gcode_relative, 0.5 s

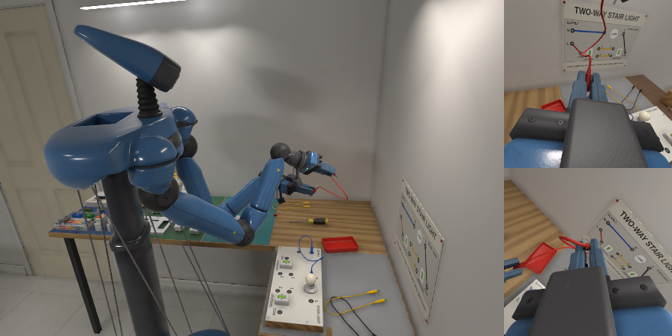R 654 78 421, 88 17 -45, 44 -67 60, 10. L 600 167 300, 81 -58 -8, -58 -81 -3, 10. Base. Camera 332 -1032 888, 2 93 -36, 100 -4 -6

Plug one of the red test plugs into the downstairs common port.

T1 G91 G1 X2.0 Y-6.9 Z95.9 A-11.2 B-11.1 C3.5 S0.1
T2 G91 G1 X5.8 Y-43.7 Z-88.6 A-1.7 B0.2 C-0.7 S0.0
